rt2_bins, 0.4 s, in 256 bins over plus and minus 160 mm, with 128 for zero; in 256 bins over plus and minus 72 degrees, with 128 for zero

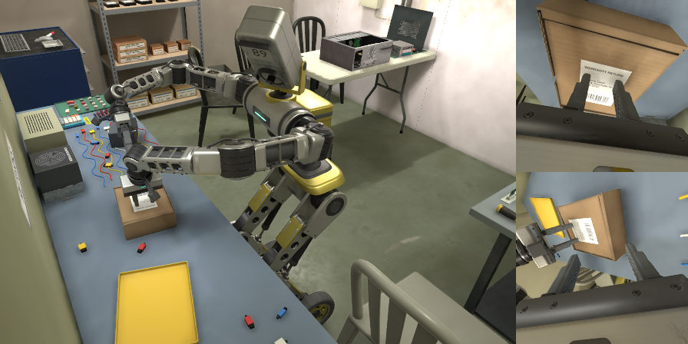R 517 -178 150, 4 68 -73, -4 -73 -68, 70. L 527 13 81, -2 -35 -94, 100 -5 0, 36. Base. Camera 654 1000 815, -39 -73 -56, -89 46 1

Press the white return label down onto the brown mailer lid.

0 127 117 135 125 128 128 92 127 101 123 128 128 128 172 128 128 128
